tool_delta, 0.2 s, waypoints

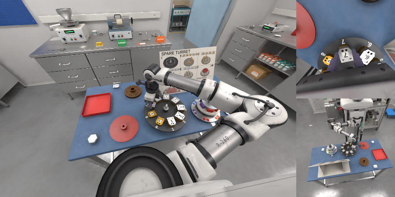R 20 480 377, 1 100 1, 31 -1 95, 38. Base. Head -9 49. Camera 550, 0 75 66, 100 0 0

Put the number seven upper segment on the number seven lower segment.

R500500500501501500512 B500500500
